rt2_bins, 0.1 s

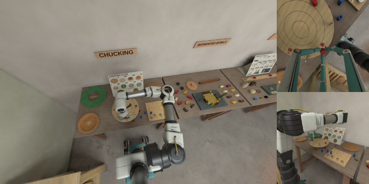R 370 65 112, 0 0 -100, -100 -9 0, 15, tips 0 -14 198, 12 7 199, -12 7 199. Base. Head -10 58. Camera 89 -16 1007, 52 -9 -85, -17 -98 0

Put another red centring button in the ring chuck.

0 129 127 122 128 128 128 255 128 128 128 128 128 128 128 128 128 128 128 128 128 128
